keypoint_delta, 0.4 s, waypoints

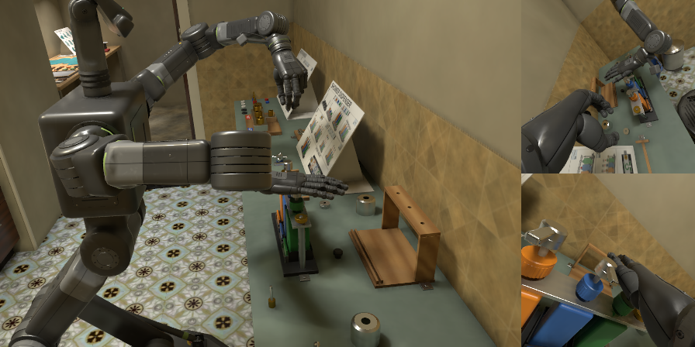R 80 520 867, 45 89 -3, 89 -45 -9, 30, tips 56 104 74, 26 143 97, 4 153 102, -18 144 98, -40 123 85. L 52 327 1122, 0 100 0, -37 0 93, 36, tips 15 -21 124, 24 -72 126, 7 -73 125, -10 -40 66, -22 -39 59. Base. Camera 1470, -3 43 90, 100 7 0

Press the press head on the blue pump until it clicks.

R497473526500500500507495499t500500500i500500501m500499500r500500500l500500500 L500499499t500500500i500500500m500500500l500500500 B500500500
